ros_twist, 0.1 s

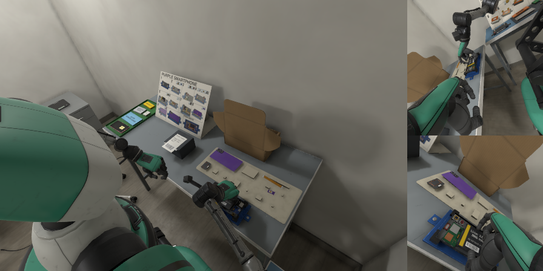R 395 -30 33, -1 0 -100, 100 7 -1, 32, tips 15 15 110, 16 79 112, 7 45 63, -10 43 56, -22 41 51. L 272 233 71, 6 -12 -99, -48 87 -13, 8, tips 17 -31 106, 18 -63 107, 6 -44 74, -10 -40 66, -21 -39 60. Base. Camera 124 -321 760, 45 58 -67, 70 -70 -14

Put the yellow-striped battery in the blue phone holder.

right_twist: {linear: {x: 0.000, y: -0.001, z: -0.011}, angular: {x: 0.25, y: 0.03, z: -0.04}}
right_gripper: {position: 0.017}
right_thumb: {thumb_x: 0.000, thumb_y: 0.000, thumb_z: 0.000}
right_index: {index_x: 0.000, index_y: 0.000, index_z: 0.000}
right_middle: {middle_x: 0.000, middle_y: 0.000, middle_z: 0.000}
right_ring: {ring_x: 0.000, ring_y: 0.000, ring_z: 0.000}
right_little: {little_x: 0.000, little_y: 0.000, little_z: 0.000}
left_twist: {linear: {x: 0.000, y: 0.000, z: 0.000}, angular: {x: 0.00, y: 0.00, z: 0.00}}
left_gripper: {position: 0.008}
left_thumb: {thumb_x: 0.000, thumb_y: 0.000, thumb_z: 0.000}
left_index: {index_x: 0.000, index_y: 0.000, index_z: 0.000}
left_middle: {middle_x: 0.000, middle_y: 0.000, middle_z: 0.000}
left_ring: {ring_x: 0.000, ring_y: 0.000, ring_z: 0.000}
left_little: {little_x: 0.000, little_y: 0.000, little_z: 0.000}
cmd_vel: {linear: {x: 0.000, y: 0.000}, angular: {z: 0.00}}
